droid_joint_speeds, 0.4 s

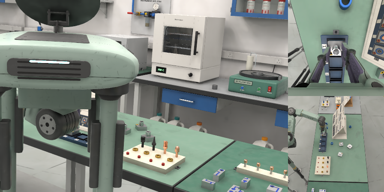R joints -55 108 85 118 72 86 -110, 642 -46 60, 0 0 -100, 73 -68 0, 31. Torso joints 608. Base. Camera -1010 -48 584, 96 -19 -22, -18 -98 7

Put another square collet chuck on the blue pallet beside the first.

[-0.01, 0.03, -0.05, -0.02, -0.05, 0.03, 0.01, 0.72, 0.000, 0.000, 0.000, 0.000]
